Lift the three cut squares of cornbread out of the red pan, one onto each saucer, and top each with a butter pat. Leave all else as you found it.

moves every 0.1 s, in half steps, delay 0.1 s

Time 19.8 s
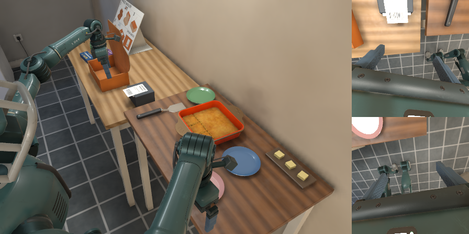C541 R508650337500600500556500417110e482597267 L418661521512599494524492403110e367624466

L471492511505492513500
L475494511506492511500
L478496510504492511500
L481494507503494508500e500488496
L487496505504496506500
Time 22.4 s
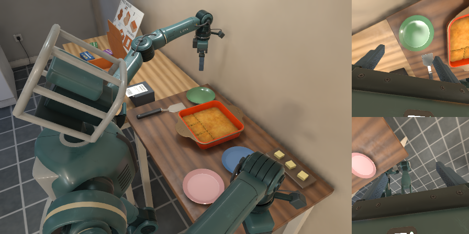C541 R536650323500600500514500401110e482597271 L529659534500600500489500401110e464621499

hold
hold
hold
hold
L497512468500494500462
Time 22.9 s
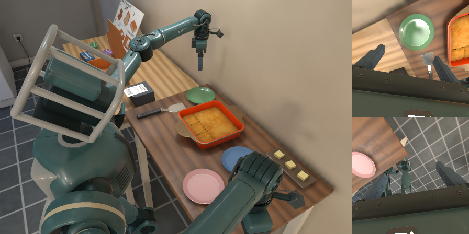C541 R536650323500600500514500401110e481597271 L528659534500600500489500401110e463621499

L496522434500490500500
L492528413500504500500
L491530405500524500500
L490532403498536499500
L491532401498540499500
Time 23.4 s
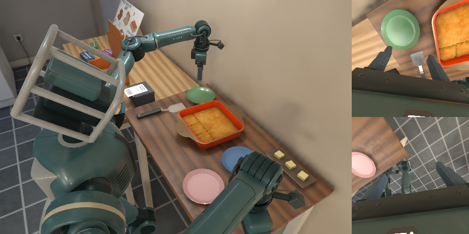C541 R536650323500600500514500401110e482597271 L526666512500600501478501402072e452625505

L493532402497542501500
L493534402499542502500
L493534402500540500500e500500500
L491532401498540499500e504494497
L491530401497540501500
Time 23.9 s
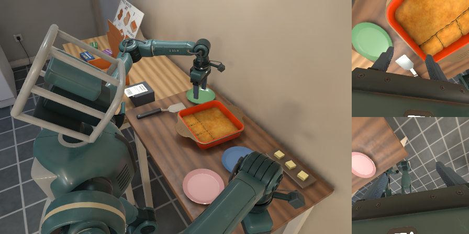C541 R536650323500600500514500401110e482597271 L524675486500600501444501417072e451626506

L492532404497538501500
L493532406500536500500
L491528414500532500500
L494516446498514499500
L499506479498494499500
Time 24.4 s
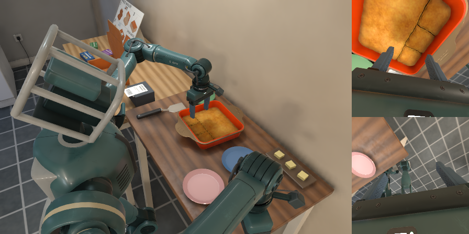C541 R536650323500600500514500401110e482597271 L522682464500600501423500436072e457625503

L500502496498484499500
L500502496499482502500e502490496
L501502489499486502500e503456484
L501500494500484500500e497414468
L500498500500482500500e494408462
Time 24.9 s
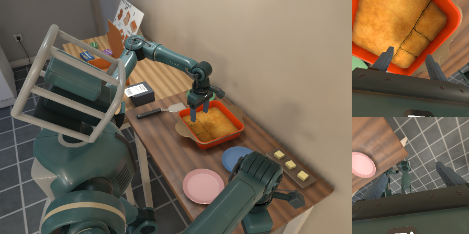C541 R536650323500600500514500401110e482597271 L522683463499600500433500426072e458616500

L502498505500482500500e495426463
L503498504500486500500e497456474
hold
hold
hold
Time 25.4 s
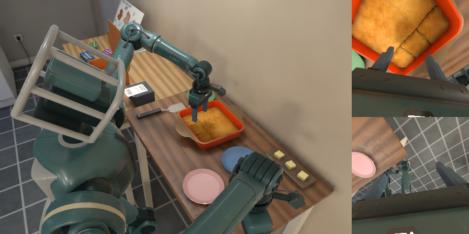C541 R536650323500600500514500401110e482598271 L522682463500600500441500419072e457606494

hold
L499502497500532500500e500528518
L498504495500562500500e503556532
L499504497500564500500e503560532
L499502497500556500500e502550523
L498502495500554500500e503544517
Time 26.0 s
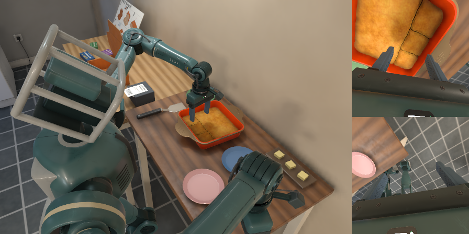C541 R536650323500600500514500401110e481597271 L522683463500600500418500443072e458614499

L498504495500558500500
L500502496501562498500
L501502494501562498500
L501502494500562500500
L500502496500562500500
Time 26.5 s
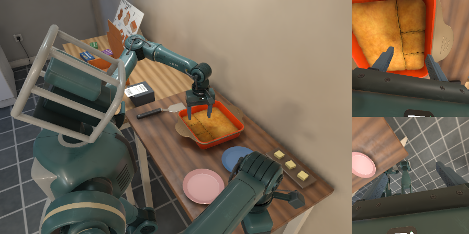C541 R536650323500600500514500401110e481598271 L522683461500600500400500499072e459621502

L498502495500562500500
L499502493500562500500
L499502493500562500500
L500502496500564500500e503500499
L498502495500562500500
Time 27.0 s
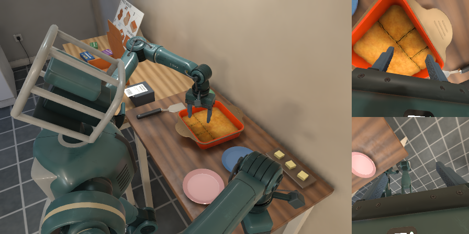C541 R536650323500600500514500401110e482597271 L522684459500600500416500554072e459623502

L499502493500562500500
L499502493500562500500
L500504496500558500500
L501502498501536498500
L500500500501514498500
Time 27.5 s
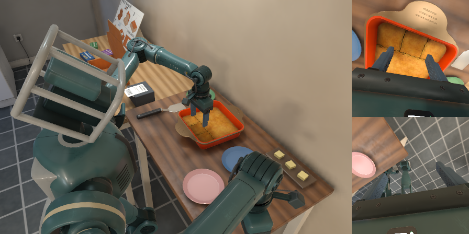C541 R536650323500600500514500401110e482597271 L521684458500600500456500590072e460624502

hold
hold
L497526505
L493550510499502502500e495512506
L493560510
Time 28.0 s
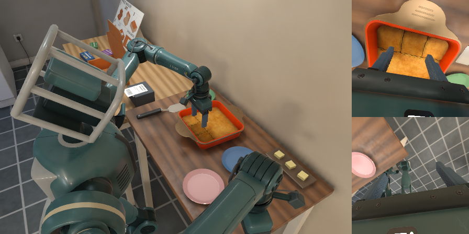C541 R536650323500600500514500401110e482597271 L521688459500600500458500591072e460626503

L497550505
L498542504
L499534502
L499530502
L499526502
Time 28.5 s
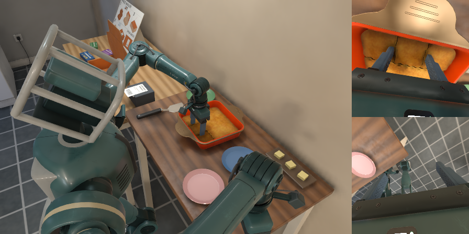C541 R536650323500600500514500401110e482597271 L520699460500600500459500591072e461629503

L497522501500500500500
L497516501500500500477
L497516501
L499518502
hold
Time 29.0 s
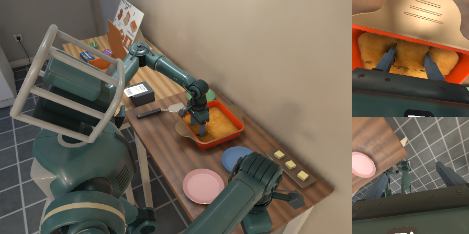C541 R536650323500600500514500401110e482597271 L520701460501600500459501591055e460630503

hold
hold
L497498501
L497482501
L500464500
L501444503
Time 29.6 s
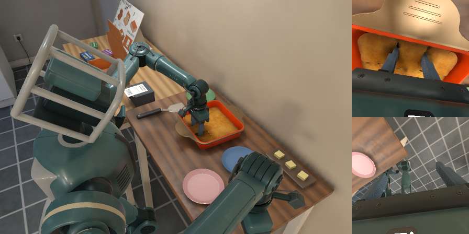C541 R536650323500600500514500401110e482597271 L520699460500600500459500591049e460629504

L502424514e485474500
L504418533
L509436566
L512464596
L515486611
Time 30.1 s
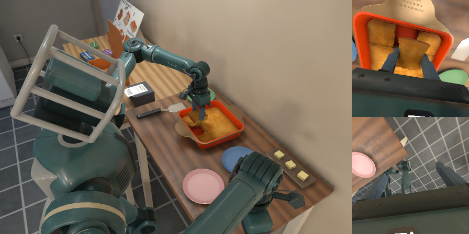C541 R536650323500600500514500401110e481597271 L522682470501600500459500591049e453626505

L514498612
L514502612e489508506
L516502613e495502502
L516504613
L514512612
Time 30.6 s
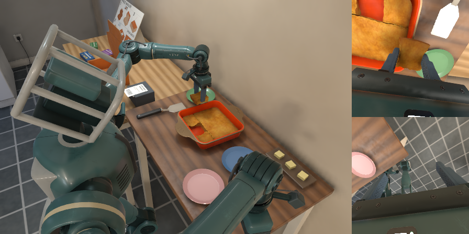C541 R536650323500600500514500401110e482597271 L526681500500600499459501591049e450629507

L515530604
L515542595
L512550578
L508546559
L505530531
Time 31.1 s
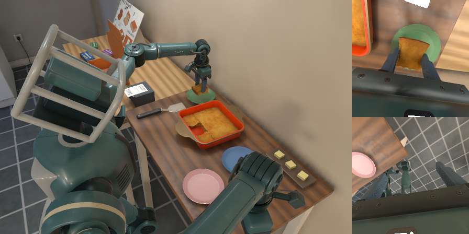C541 R536650323500600500514500401110e481597271 L529690525500600499459501591049e456633506

L504510511
hold
hold
hold
hold
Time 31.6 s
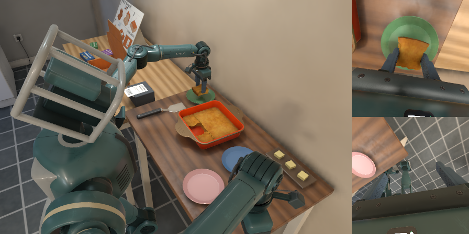C541 R536650323500600500514500401110e481597271 L529693527500600500459500591049e457633506

L503520499
L504538500
L504542500
L503532499
L501518498
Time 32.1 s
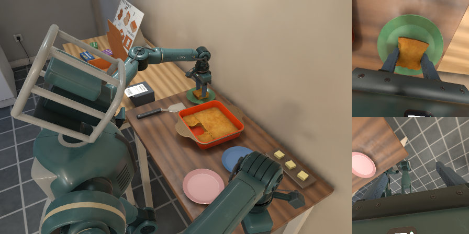C541 R536650323500600500514500401110e482597271 L530700527500600500459500591049e458636505

L500508500500500500527
hold
hold
hold
hold
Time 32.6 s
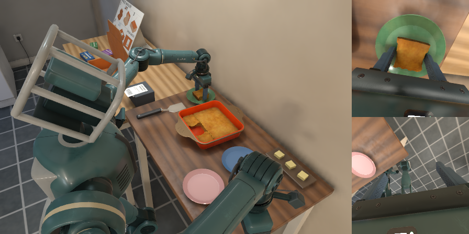C541 R536650323500600500514500401110e482597271 L530701527500600500459500591076e458636505

hold
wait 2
L500478500
L499454497
L499430488e492470498
L494422475500500500503
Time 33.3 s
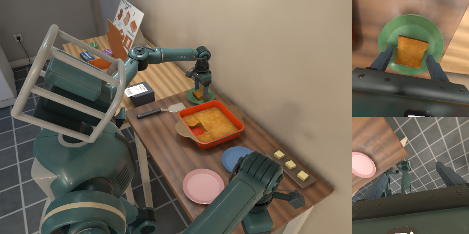C541 R536650323500600500514500401110e482597271 L530695527500600500459500591076e457633505

L486434445
L475458416
L470480398
L469494391
L470502389
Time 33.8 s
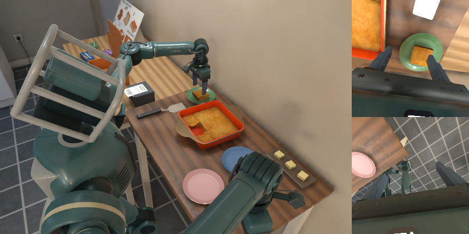C541 R536650323500600500514500401110e482597271 L525682508501600501459500591079e448631508

L471504387e488494501
L472508390
L472512394
L474516409
L479516426
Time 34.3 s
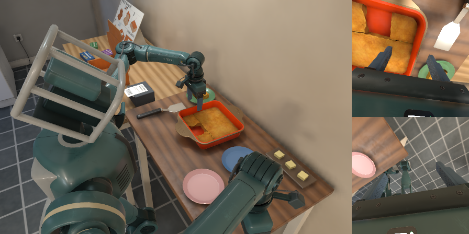C541 R536650323500600500514500401110e482597271 L517684480501600501459500591079e447630508

L489512457
L497506483
hold
L500500500
L500504500
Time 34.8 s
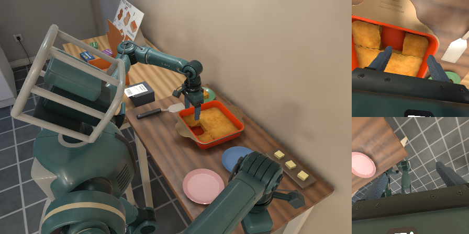C541 R536650323500600500514500401110e482597271 L515686472501600500459500591079e448630508

L502526501
L504550500
L503558499
L503550499
L500540500e505500498
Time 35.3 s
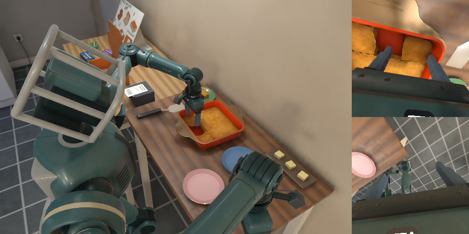C541 R536650323500600500514500401110e482597271 L515697472500600500459500591079e450632508

L500532500e505500498
L500520500
L501510498
L506506487
L513504473
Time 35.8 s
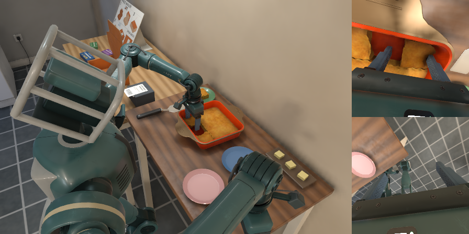C541 R536650323500600500514500401110e482598271 L516701471500600501459500591080e451632507

L515504463
L516504461
L511504472498500499497
L505502489
L497498507
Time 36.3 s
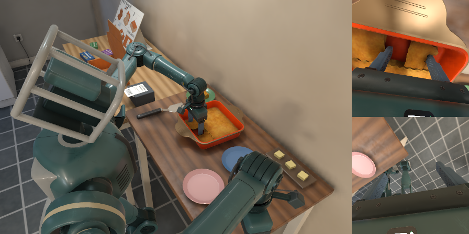C541 R536650323500600500514500401110e481598271 L519701465500600502459498591078e457630505

L490494522
L486496529496500500500
L486498529
L492500518
L497504505
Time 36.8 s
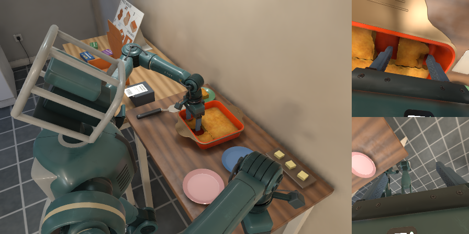C541 R536650323500600500514500401110e481598271 L516700471500600500459500591077e451632507

L500514500
L500520500
L500514500
hold
L500500500
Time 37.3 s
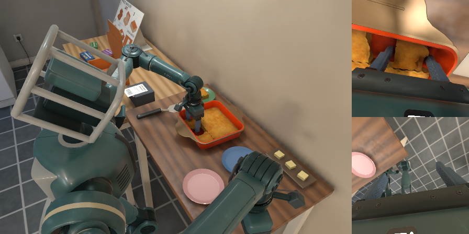C541 R536650323500600500514500401110e481598271 L516703471500600500459500591077e451633507

L500500500500500500473
hold
hold
hold
hold
L500500500500500500497
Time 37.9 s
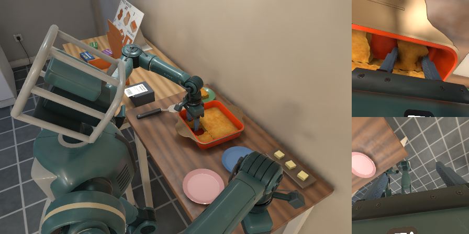C541 R536650323500600500514500401110e481598271 L516703471500600500459500591051e451633507

hold
hold
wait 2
L500488500
L500474500
L500460500
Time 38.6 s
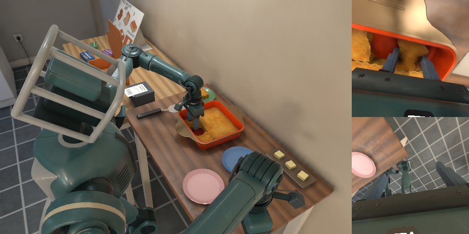C541 R536650323500600500514500401110e482598271 L516701471500600500459500591048e451633507

L500450500e494482499
L500434491e497474496
L501424478
L503432451
L506450421
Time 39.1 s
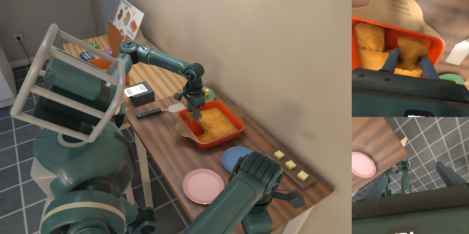C541 R536650323500600500514500401110e482597271 L516684466500600500459500591048e452627506

L508474402500500500500
L507492395e560462462
L507500395
L508498393
L508498393
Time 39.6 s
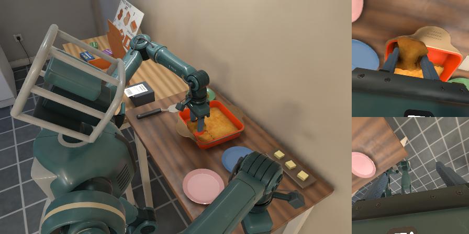C541 R536650323500600500514500401110e482597271 L518681439500600500459500591048e468617495

L507500395
L508500393e563474430
L507500395e560474424
L507506395e556482422
L506516397
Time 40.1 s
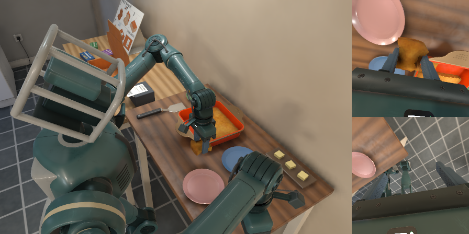C541 R536650323500600500514500401110e482597271 L520681411500600500459500591048e485611476

L507530404
L507542413
L505546432
L504542449
L502526472
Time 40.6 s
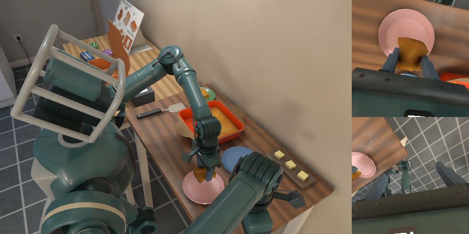C541 R536650323500600500514500401110e482597271 L521691390500600500459500591048e497615458

hold
L500500500
hold
L500502500
L497520501
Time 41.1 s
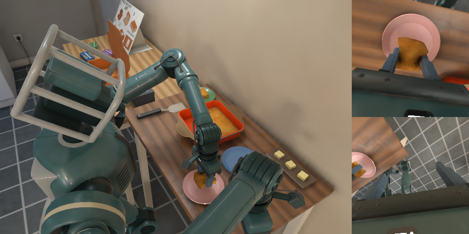C541 R536650323500600500514500401110e482597271 L521693389500600500459500591048e498615457

L495542502
L495546502
L497536501
L498520499
L500508500500500500528
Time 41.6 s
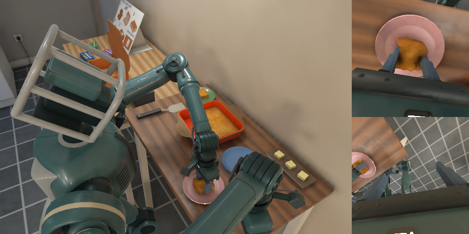C541 R536650323500600500514500401110e482597271 L520702389500600500459500591048e499619457

hold
hold
hold
hold
hold
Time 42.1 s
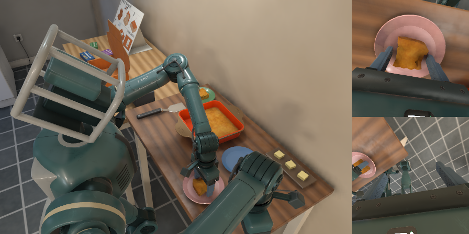C541 R536650323500600500514500401110e482597271 L520702389500600500459500591076e499620457

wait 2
L500482500
L500460500
L500440504
L499430513500500500503
L502430538
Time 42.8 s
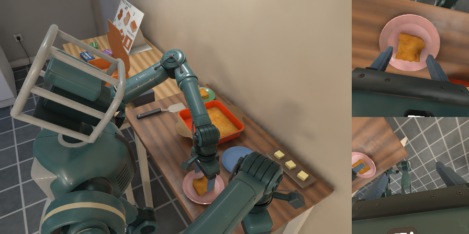C541 R536650323500600500514500401110e482597271 L520690390500600500459501591078e496614459

L505440564e461472555
L508464587
L509486599
L511500604
L511502604
